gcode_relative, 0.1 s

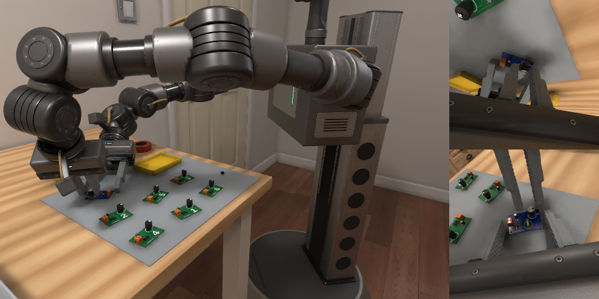R 642 295 15, 6 88 -48, 100 -7 0, 60. L 656 326 31, -1 -51 -86, 100 4 -4, 18. Camera 456 869 306, -14 -93 -35, -99 14 1

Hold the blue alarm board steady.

T1 G91 G1 X0.0 Y0.0 Z0.0 A0.0 B0.0 C0.0 S60.0
T2 G91 G1 X0.8 Y5.4 Z13.7
